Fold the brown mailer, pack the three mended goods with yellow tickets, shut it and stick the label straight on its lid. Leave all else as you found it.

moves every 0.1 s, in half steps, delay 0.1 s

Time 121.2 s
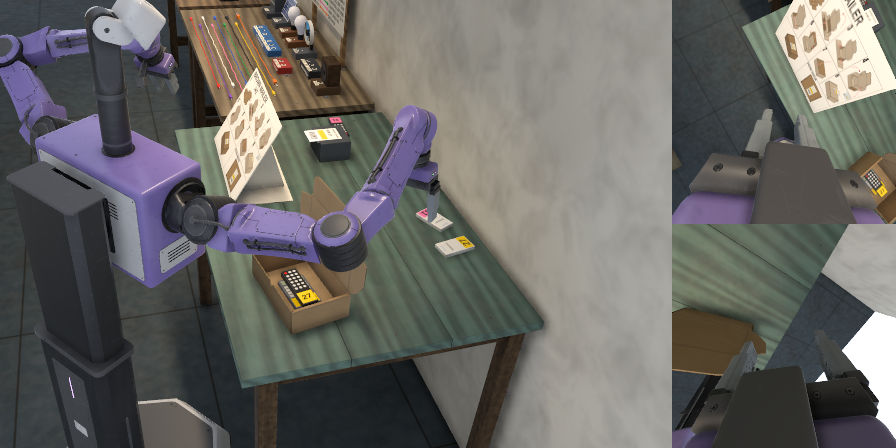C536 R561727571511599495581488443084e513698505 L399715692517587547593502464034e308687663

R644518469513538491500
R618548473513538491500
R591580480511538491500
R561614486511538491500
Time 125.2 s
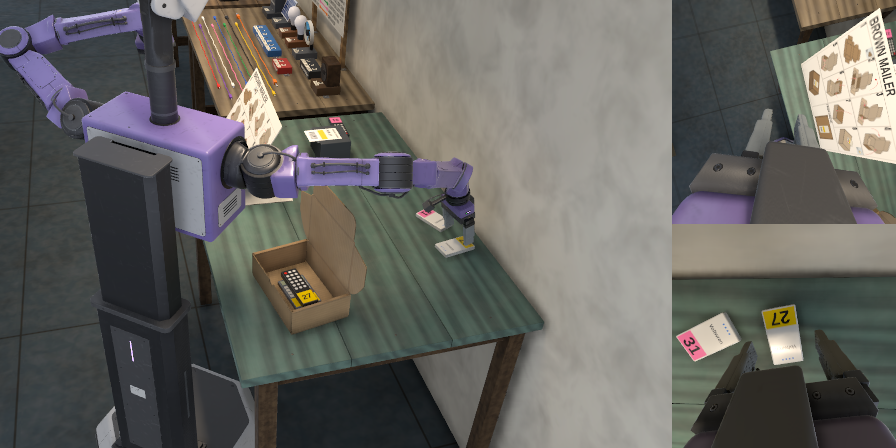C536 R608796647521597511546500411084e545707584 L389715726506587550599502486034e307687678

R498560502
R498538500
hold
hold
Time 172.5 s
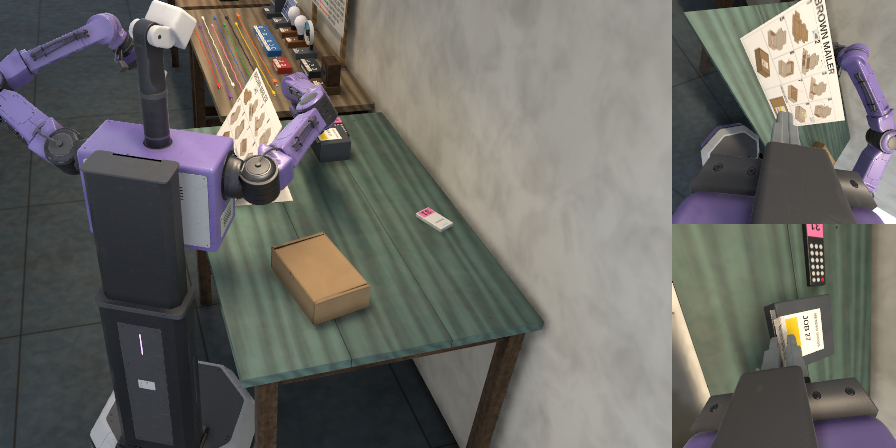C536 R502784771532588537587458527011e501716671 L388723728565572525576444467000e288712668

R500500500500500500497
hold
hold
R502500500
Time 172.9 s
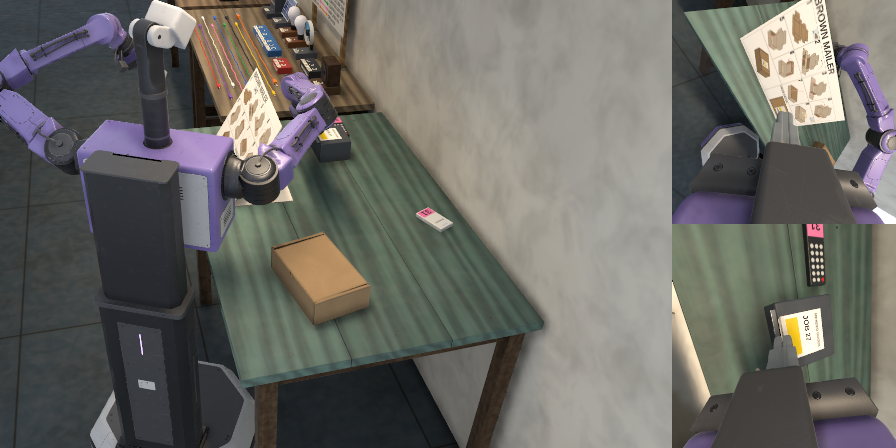C536 R502784771532588537587458527000e501716671 L388723728565572525576444467000e288712668

hold
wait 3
R504498498
hold
hold
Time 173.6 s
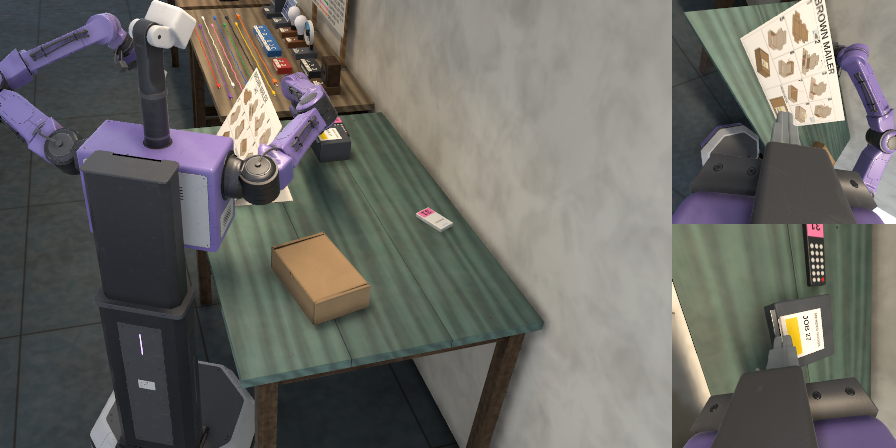C536 R502784771531588537587458527000e501716671 L388723728565572525576444467000e288712668

hold
R504490500
R506478499
R508466501
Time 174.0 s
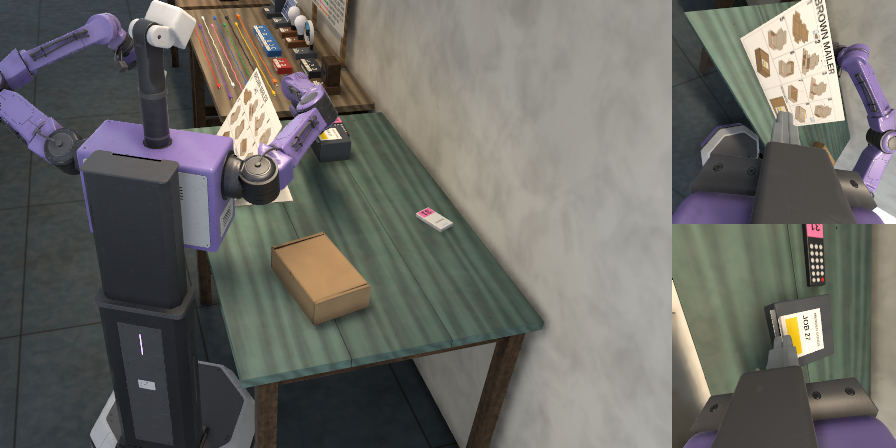C536 R502783771531588537587458527000e502716671 L388723728565572525576444467000e288712668

R510462501
R508458503
R508452503
R506448503
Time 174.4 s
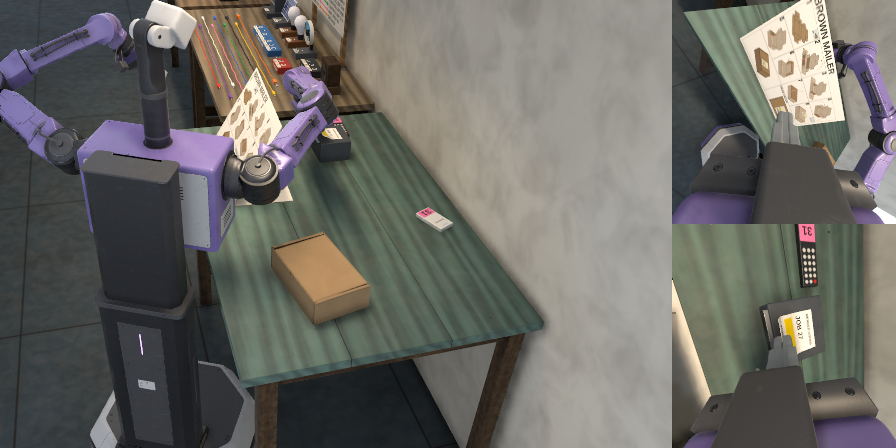C536 R504778771532588537587458527000e502714670 L388723728565572525576444467000e288712668

R506440501e501486494
R506424501
R506414501
R504432502
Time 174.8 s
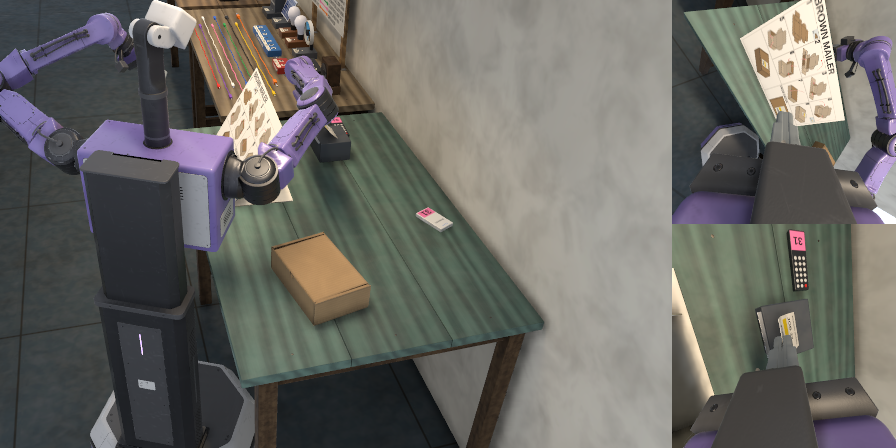C536 R505769772531588537587458527000e502711669 L388723728565572525576444467000e288712668

R502458500
hold
hold
hold
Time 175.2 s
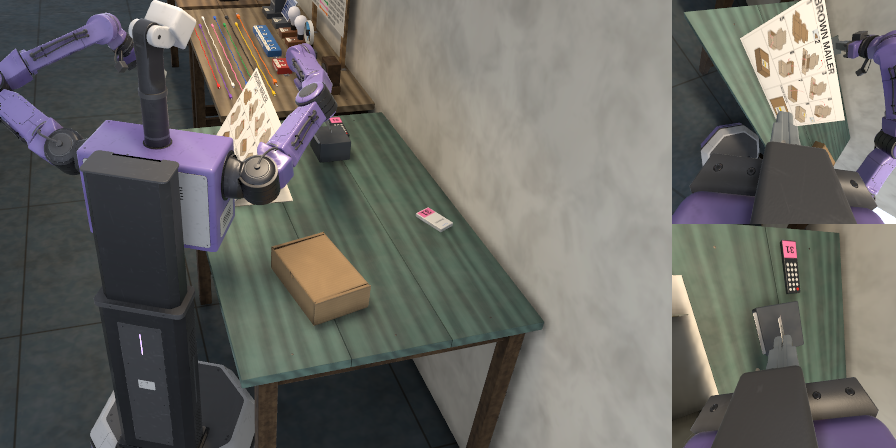C536 R506760772532588537587458527000e501708669 L388723727565572525576444467000e288712668

hold
R500500500 B499500498
B497500492
B494500483
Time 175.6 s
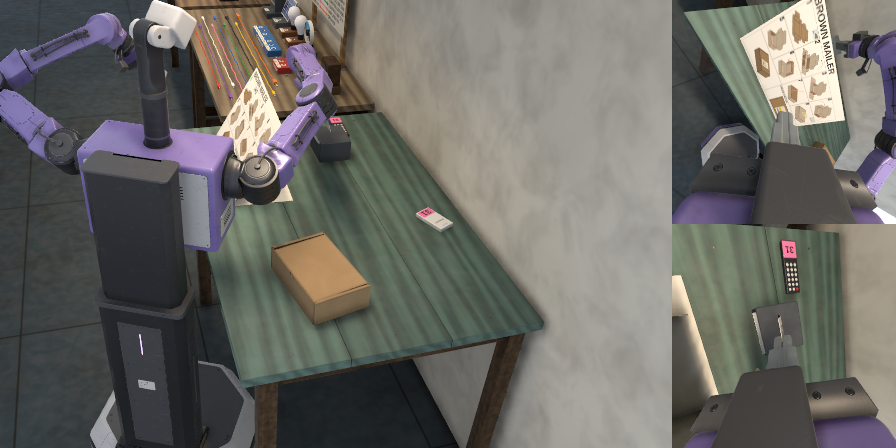C536 R506760772532588537587458527000e501708669 L388723728565572525576444467000e288712668

B490500473
R504500496 L504498498 B487500465
B484501458
R502498496 L502498498 B481501451
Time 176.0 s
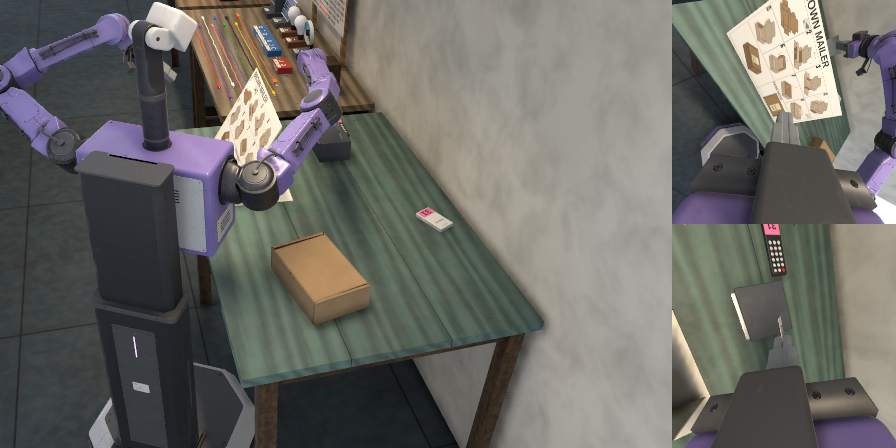C536 R518760760534588534588458520000e505708658 L397723725566572520573444461000e293712674

B478501444
R502498498 L502500498 B476501438
R502498496 B475501431
B473502425
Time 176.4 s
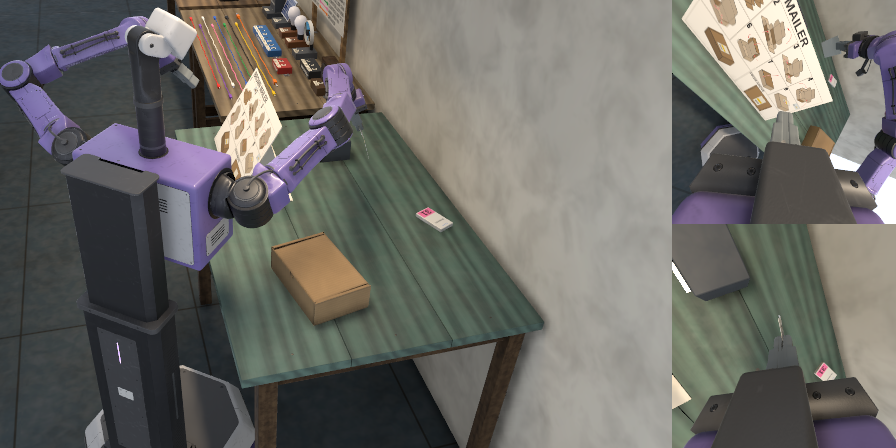C536 R540760731539588528590458505000e511708632 L416723716569572509565444450000e304712683

L502500498 B471502421
B470502419
B470502419
B470502416
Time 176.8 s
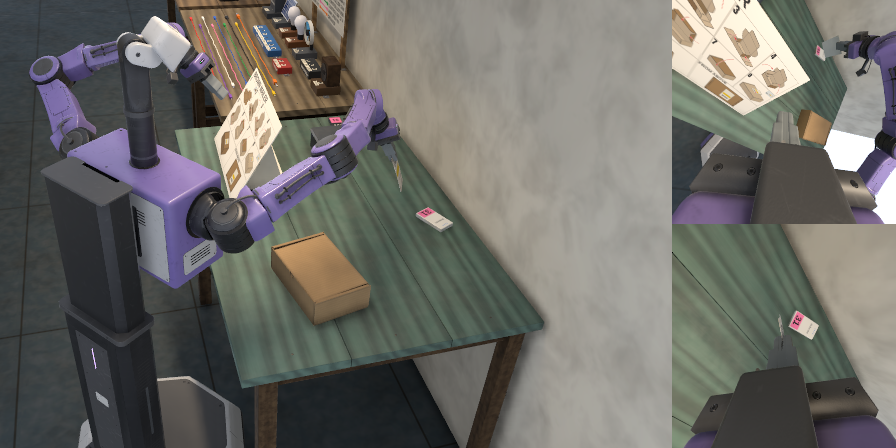C536 R563760684545588518589458484000e511708595 L438723699569572493552444436000e322711692

B470502416
R500500500 B470502417
B471502420
B472502423
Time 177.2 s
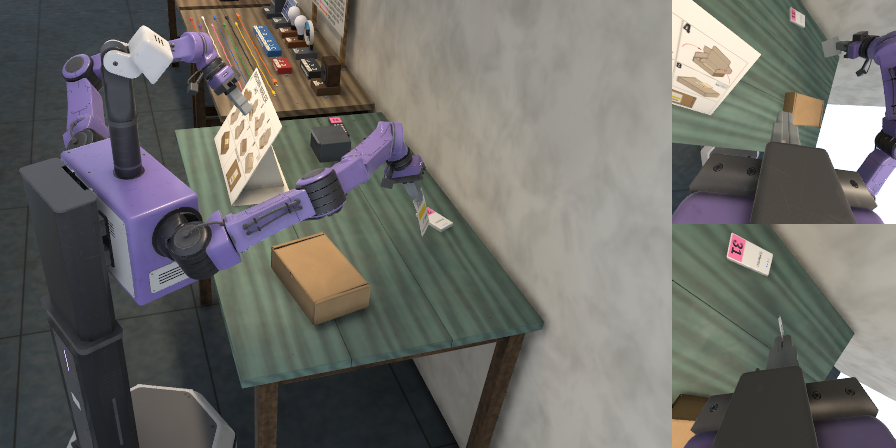C536 R574760631548588507583458463000e502708557 L457723676565572477535444425000e342711697

B474502427
B476502433
B479501439
B481501446
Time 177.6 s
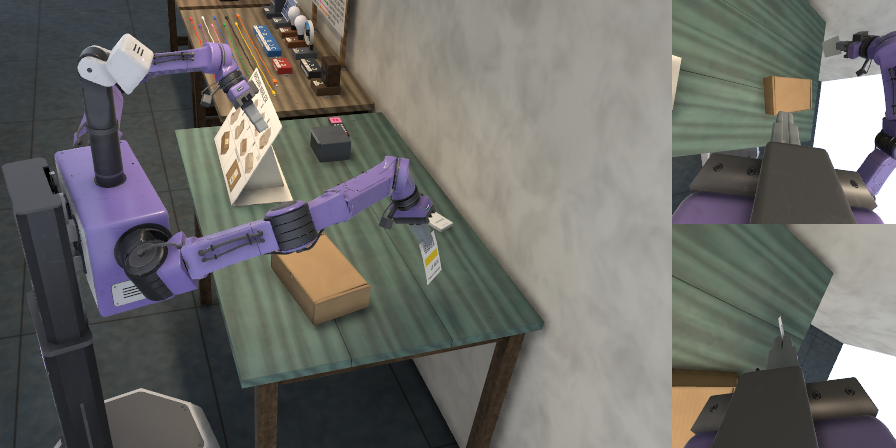C536 R573760584548588497573458446000e487708527 L468723652559572463518444419000e361711698

R500500504 L498500504 B484501453
B486501460
R500500504 B490501470
R500500504 B493501478
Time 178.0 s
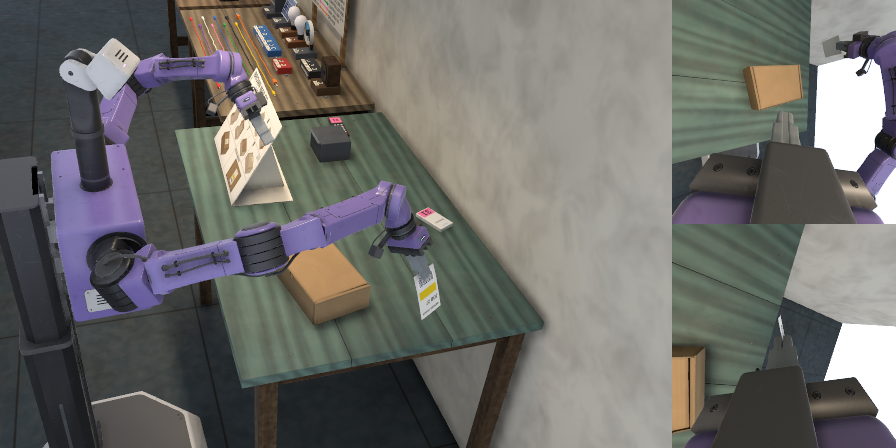C536 R568760554547588490565458437000e475708509 L472723636553572456507444418000e372711696

B497500488
R501500506 L500500504
R500500504
hold
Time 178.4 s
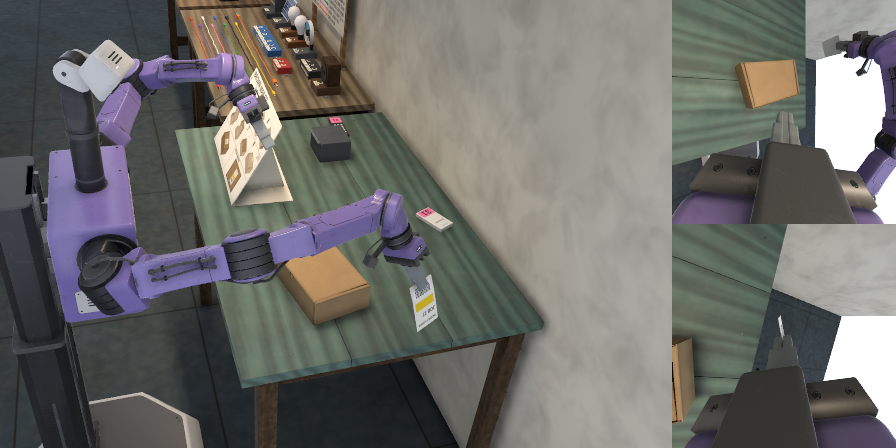C536 R565760547547588488563458435000e471708505 L473723632552572454504444417000e375712695

hold
hold
L500500500
hold
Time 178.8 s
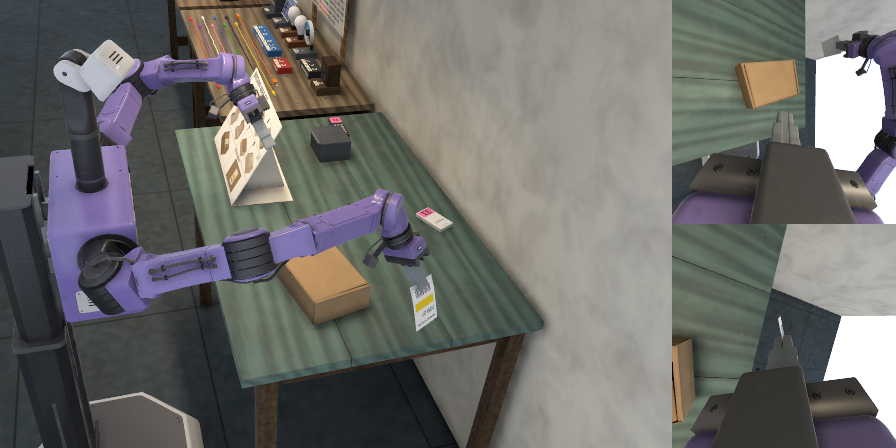C536 R565760547547588488563458434000e471708505 L473723632551572454504444417000e375712695

hold
hold
R494500505500496498500 L502506498502504500500
R468502527499480494500 L520532494512520497500
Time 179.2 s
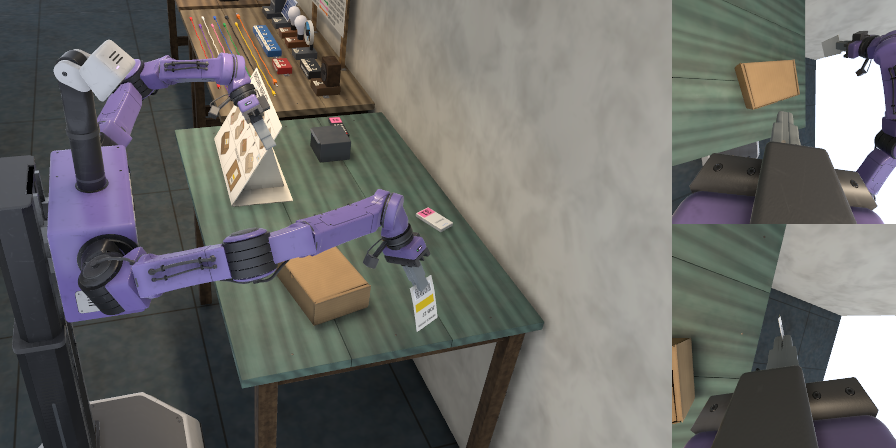C536 R565760547547588488562458434000e471708505 L473723632551572453504444417000e376712695

R437504556499460488500 L539566488524542494500
R411504580497442484500e478466430 L555594485531558491500
R400506589496434482500e478474432 L561606482537566491500
R396506594496432482500e480484440 L563608482537566491500
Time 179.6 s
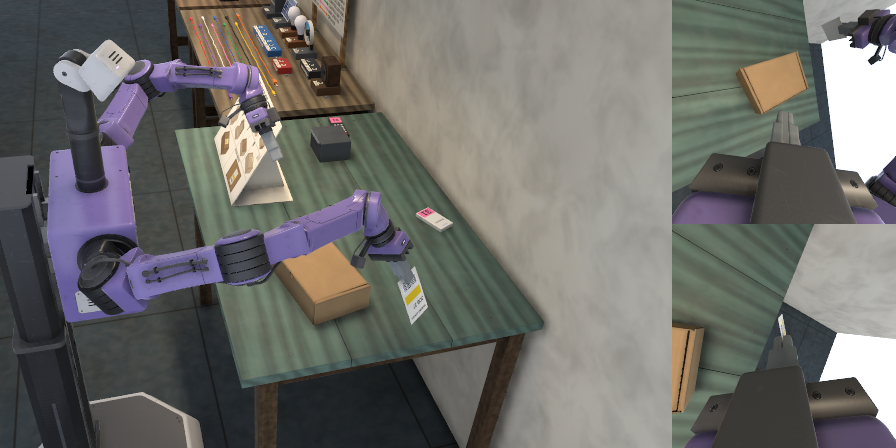C536 R556760555554584498572452449000e468704498 L479733630543576452484454413000e381711694

R396506594498432482500e484490451 L564610480539568490500
R396506594498432482500e486494461 L564610480537568491500
R396506594498432482500e491500469 L564610480539568488500
R396506594498432482500e496506476 L565610482537568489500
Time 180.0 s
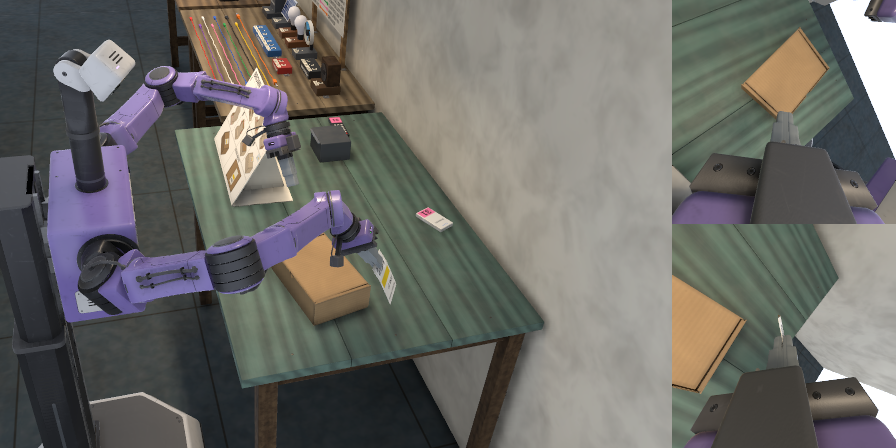C536 R540761570560578517580444478000e466702490 L489750627529584455450474418000e396713690

R396506594498432482500e499508484 L563610482539568488500
R396506594498432482500e501510490 L563610482539568488500
R396506594498432482500e504512498 L561604482537564489500
R396506594496432482500e507510505 L545574486527546492500
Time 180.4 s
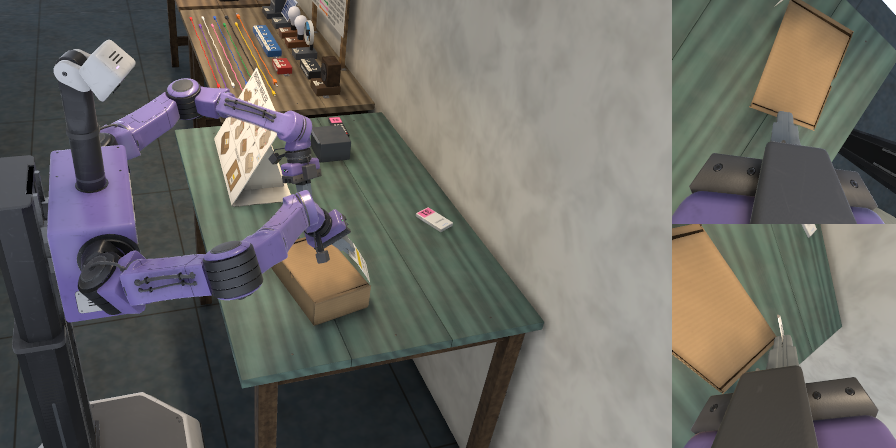C536 R523762585557573538576436509000e465703487 L499768625519591464421493439000e412718682

R400506589496434482500e509512511 L525542492
R426504565499452486500
hold
R483500514
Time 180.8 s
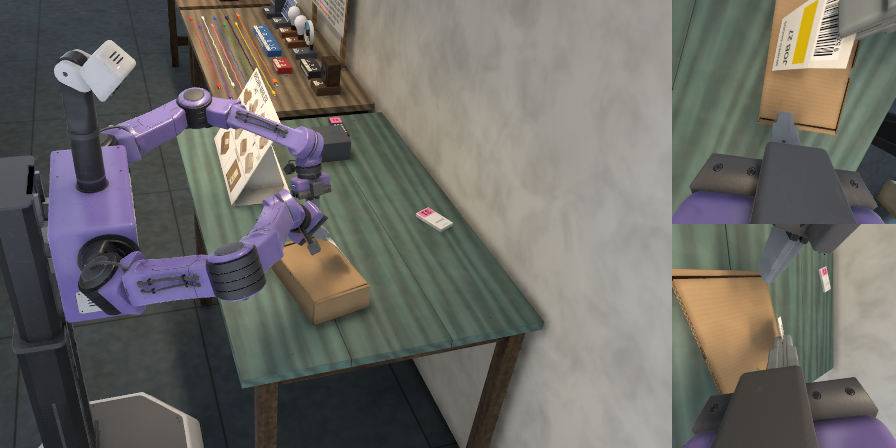C536 R509763598548569554563430533000e466704488 L504775623517594470413500452000e419721676

L500500500500500500500
hold
hold
hold
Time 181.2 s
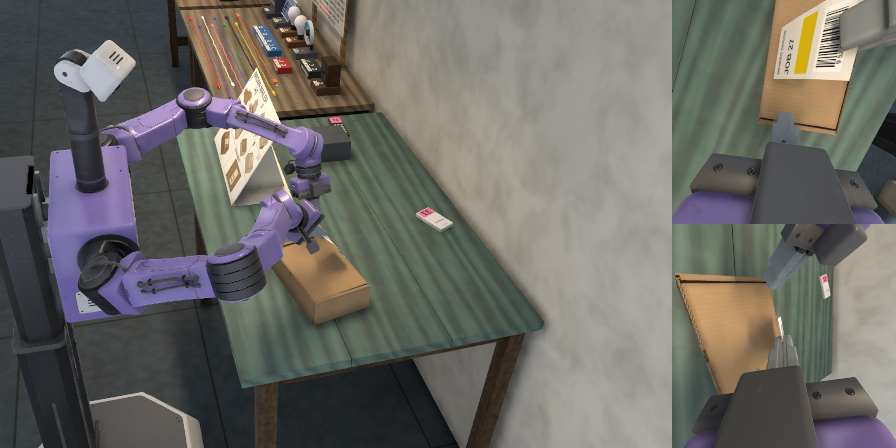C536 R508763599547568556562429534000e466705488 L504775623517594470413500452000e419721676

hold
R500500502 L500498500
hold
hold
hold
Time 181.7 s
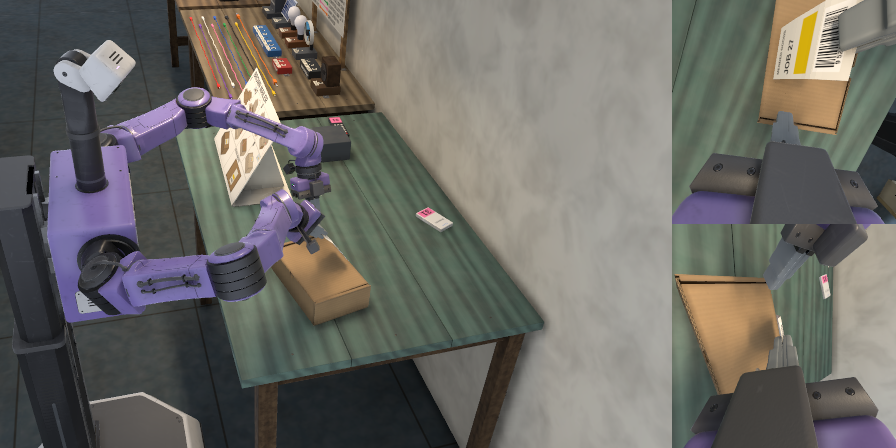C536 R508763599547568556562429534000e466705488 L504775623517594470413500452000e419721676

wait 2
R500518500
R498534500
R490546495
R481548490
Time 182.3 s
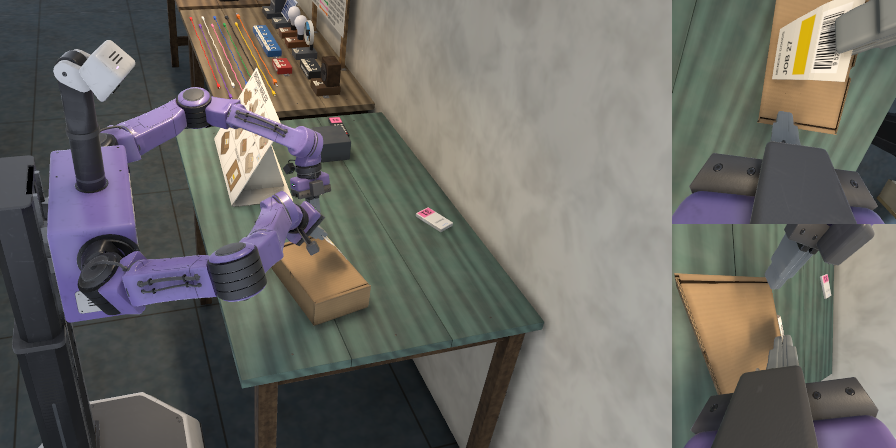C536 R508765599548568556562429534000e467705489 L504775623517594470413500452000e419721676

R472546484
R468546483 L502500496
R470546483 L513508483
R472546484 L525516468
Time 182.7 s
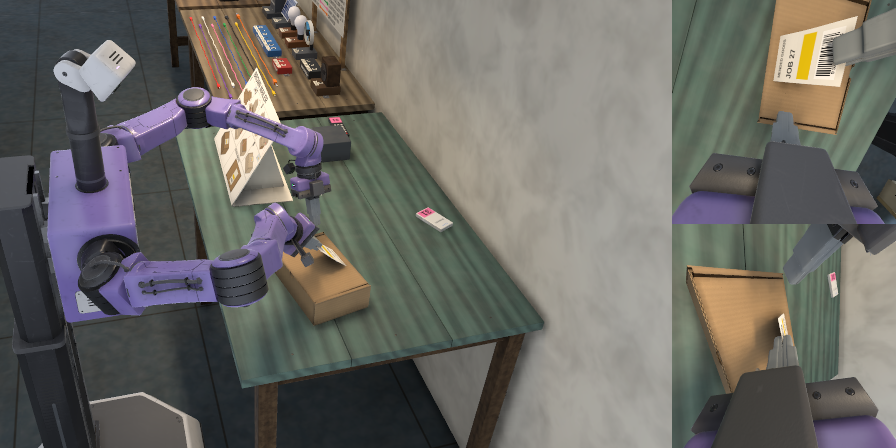C536 R505773597548568556562429534000e468708488 L504775623517594470413500452000e419721676

R477544488 L536524455
R481542490e507530491 L541526446e542518452
R485538491 L542528436
R489534493 L542528428
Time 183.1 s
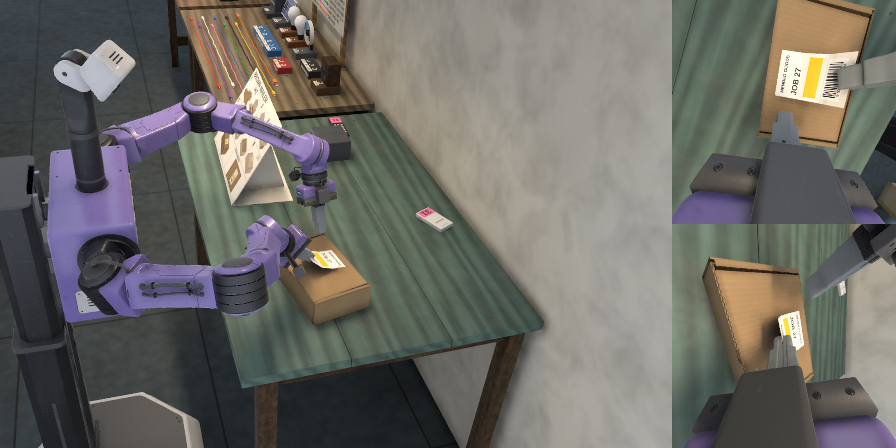C536 R501780595548568556562429534000e469712486 L509778617516594470412500452000e424722671

R494522497 L541532418
L538536414
L530542431
L518546454e522528460
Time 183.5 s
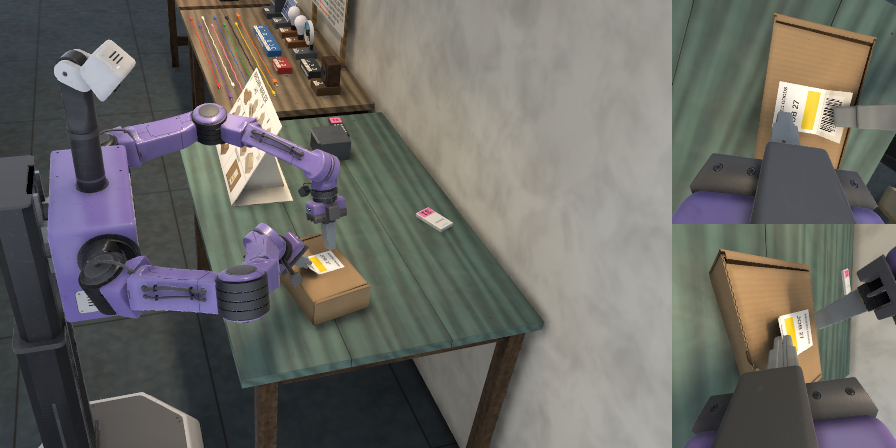C536 R499784594548568556562429534000e469715486 L515783605516594470412499452000e432725660

L508534479
R498500500
L500510498
hold
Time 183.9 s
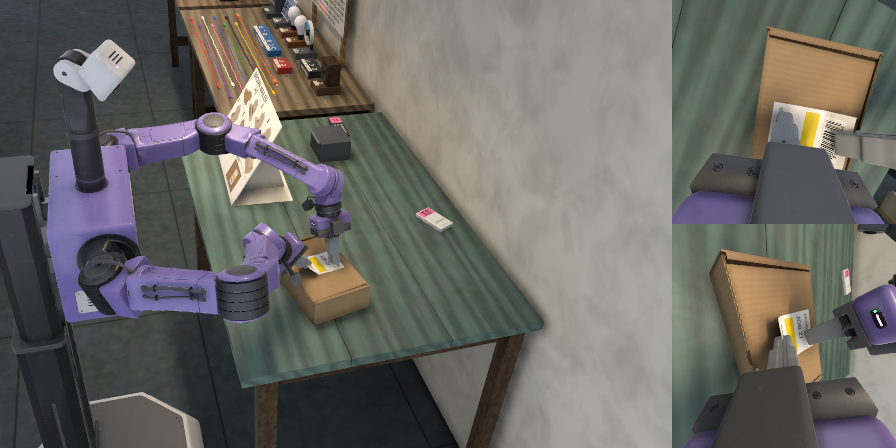C536 R499784594548568556562429534000e469715486 L517788600517594470413500452000e434728655

hold
R500500500500498500516
hold
hold
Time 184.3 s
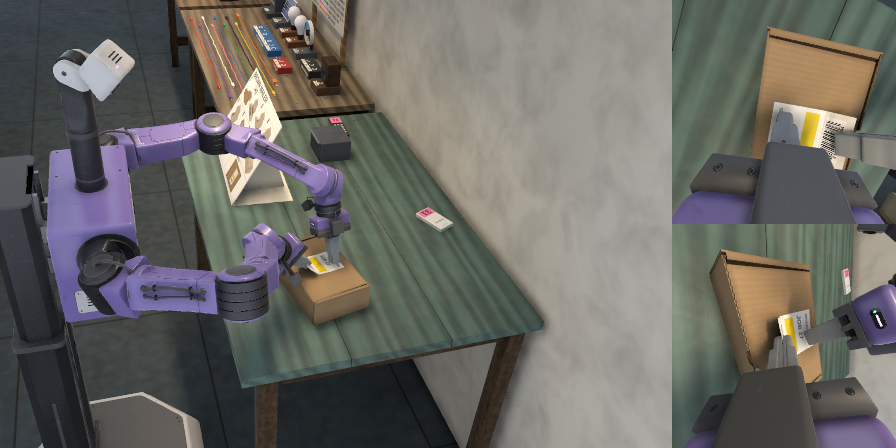C536 R499784594548568556562429534005e469716486 L517788600517594470413500451000e434728655

hold
R500502498
R489500493
R477500486 L500506498
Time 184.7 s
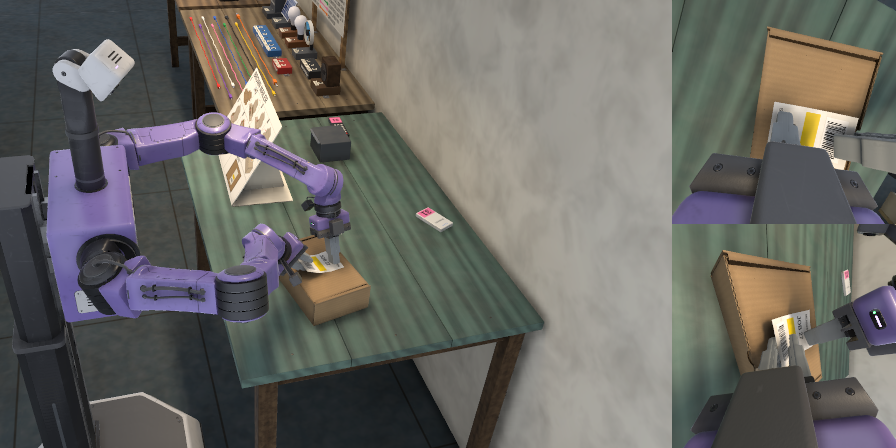C536 R499784594547568556561429534016e469716486 L517788600517594470413500451000e434728655

R466498479 L500496498
R465496471 L496486496
R483482445 L472480482
R504468415 L447482471
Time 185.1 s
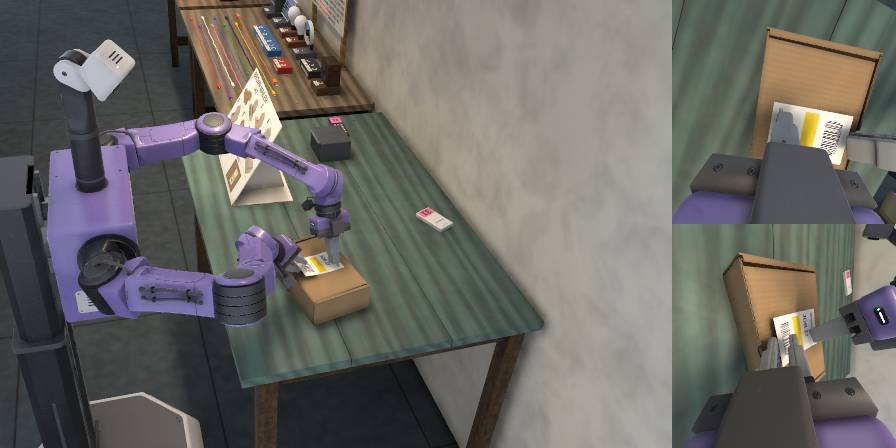C536 R495784591547568556561429534016e468716483 L517788600517594470413500452000e434728655

R522456390e431494384 L443504469
R529450379e416502375 L458524478
R533450375e407516380 L481530490
R534452383e406526392 L494518497
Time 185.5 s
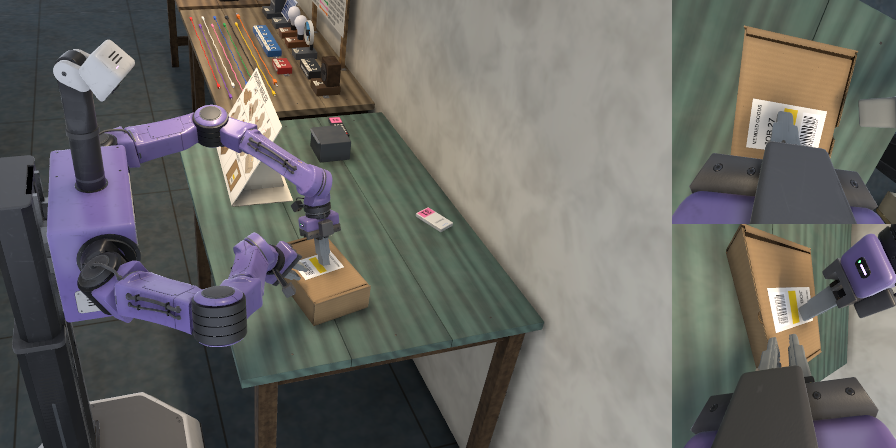C536 R496778576548568556561429534016e459714467 L510787595517594470413500451000e432725659

R524466415e431526428 L498496500
Re463520463 L494484497
R507494483 L470480483e491488513
L447482473e488482519
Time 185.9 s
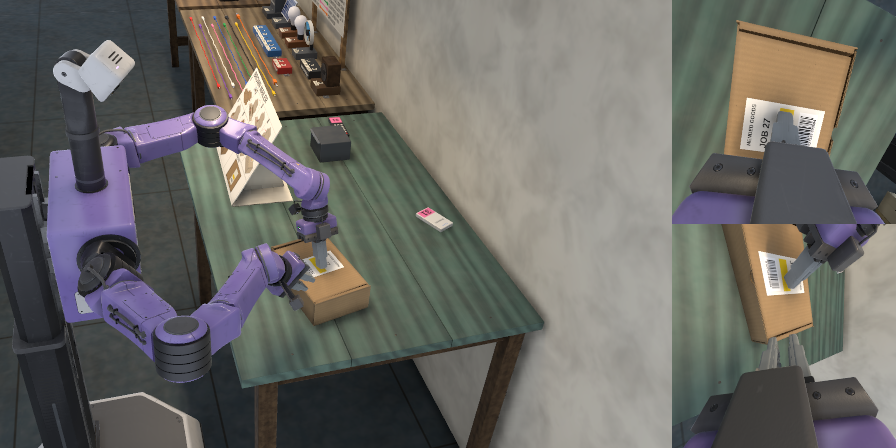C536 R500772561547568556561429534016e447718453 L509788595517594470413500451000e432725659

L445506471e488490519
L460526480e493504513
L481530490
hold
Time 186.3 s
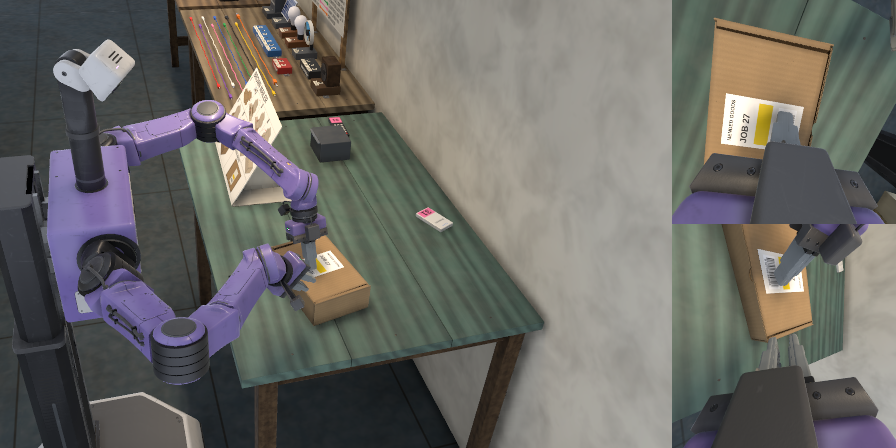C536 R500772560547568556561429534016e447719452 L502787591517594470413500451000e430723662

L498510500
hold
hold
hold
R509482483500500502540 L498490500
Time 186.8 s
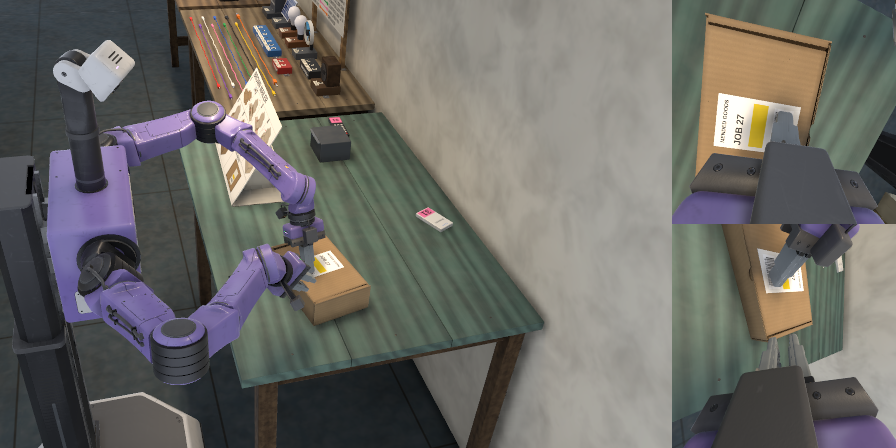C536 R500772560547568556561429534016e447719452 L501789590517594470413501451000e430724662

R519462466500500502540 L494468505500500502540
R528444451500500500540 L480446528500500502540
R528440449500500500538 L463430556500500500540e457464554
R519456464 L447428579500500500540e440470574
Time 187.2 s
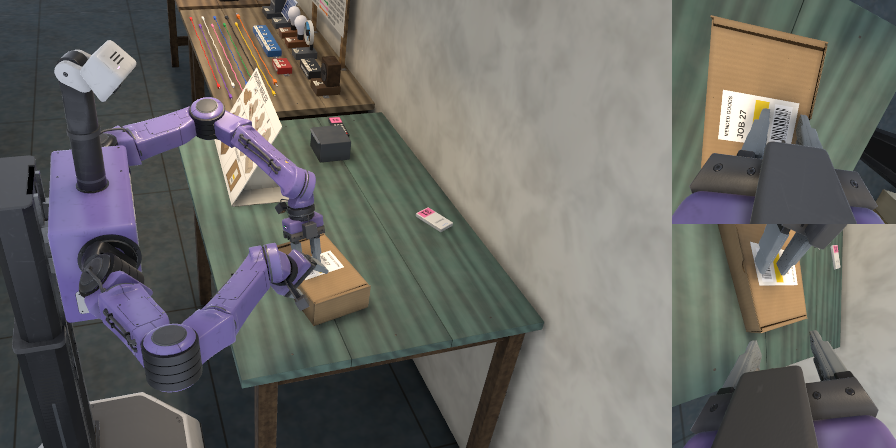C536 R504767555547568556562429534086e443720449 L500784592517594470413500451052e429721663

R510474481 L440430590500500500540
L438432594500500502514
L438432594
L436430592
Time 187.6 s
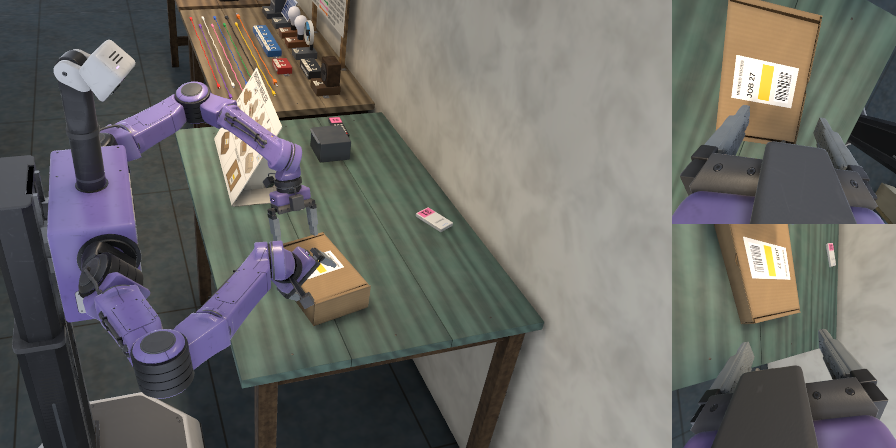C536 R505762552547568556562429534094e440721447 L490773606517594470413500451094e419716675

L439434586e419486558
L456452564
L475474536
hold
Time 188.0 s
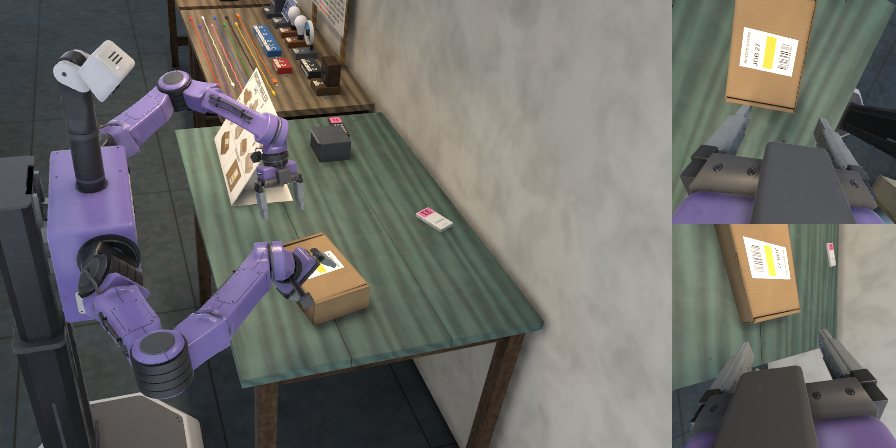C536 R505762552547568556562429534094e440721447 L482763619517594470413500451094e406713685

hold
hold
hold
hold
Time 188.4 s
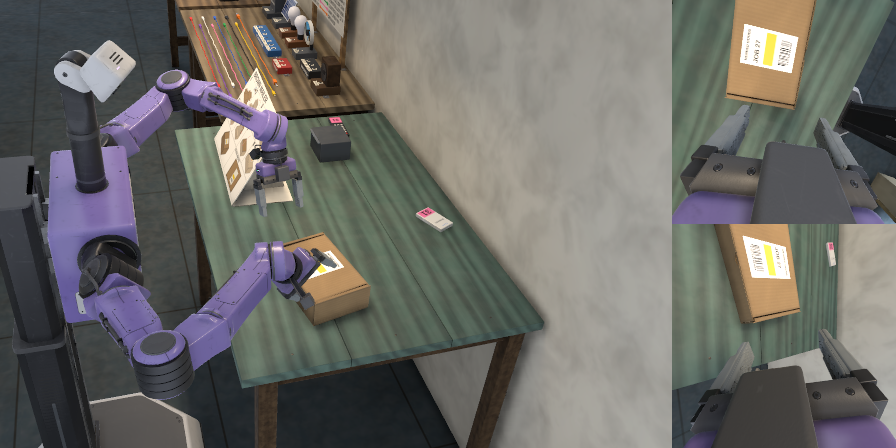C536 R505762552547568556562429534094e440721447 L481763619516594470413500451094e405713686

hold
hold
hold
hold
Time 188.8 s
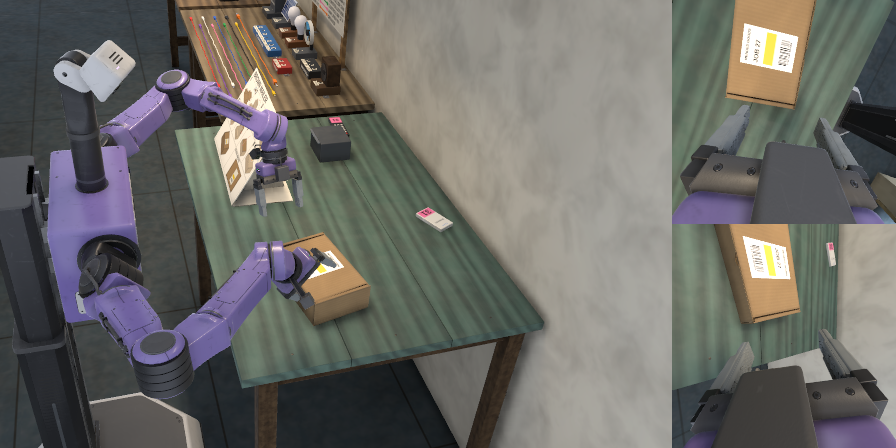C536 R505762552547568556562429534094e440721447 L481763620516594470413500451094e405713686

hold
hold
hold
hold
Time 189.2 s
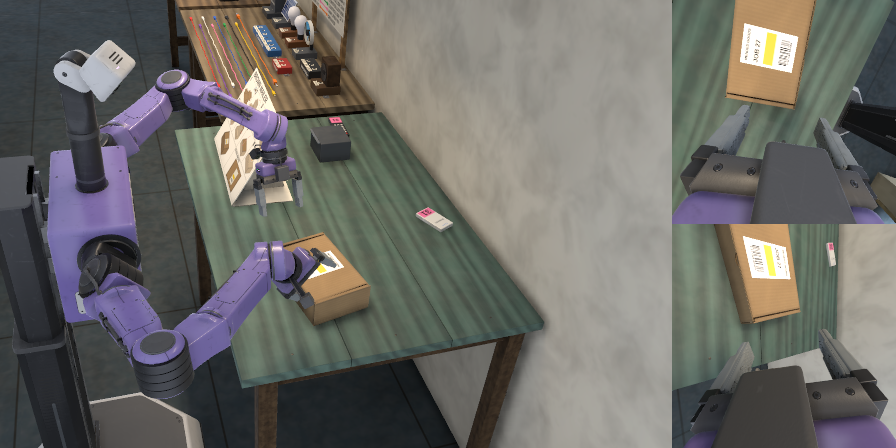C536 R505762552547568556562429534094e440721447 L481763620516594470413500451094e405713686

done
